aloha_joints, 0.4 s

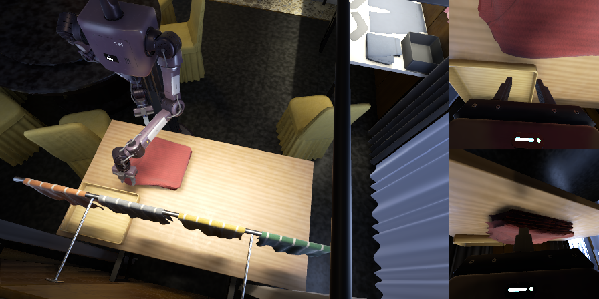R joints -26 20 -71 95 45 -13 2, 189 50 883, 66 35 -67, -47 88 0, 0. L joints 21 6 -25 74 -29 -74 52, 565 87 943, 27 0 -96, 2 100 0, 51. Torso joints 940. Base. Camera 929 626 2265, -45 -6 -89, -21 98 4
[0.362, 0.101, -0.431, 1.295, -0.510, -1.300, 0.900, 0.46, -0.461, 0.349, -1.235, 1.658, 0.794, -0.231, 0.038, 0.00, 0.940, 0.000, 0.000, 0.000]

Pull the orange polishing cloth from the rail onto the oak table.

[0.342, 0.098, -0.411, 1.285, -0.493, -1.306, 0.888, 0.46, -0.461, 0.349, -1.235, 1.660, 0.794, -0.232, 0.037, 0.00, 0.939, 0.000, 0.000, 0.000]
